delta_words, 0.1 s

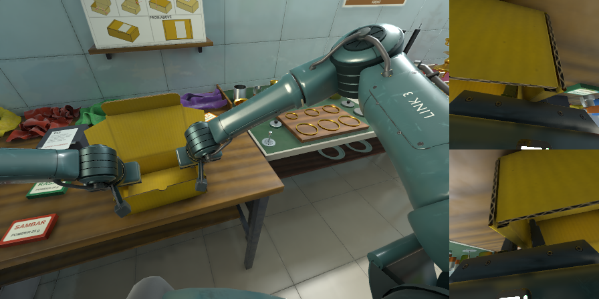R -86 410 427, -19 82 53, -94 1 -34, 24. L -286 418 353, -26 83 50, -94 -9 -33, 24. Base. Camera 439, 0 64 77, 100 0 0

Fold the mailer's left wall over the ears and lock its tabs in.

R left 2 down 2 away 2 tipaway 0 L left 3 down 12 away 2 tipaway 1 tipleft 1 B500500500
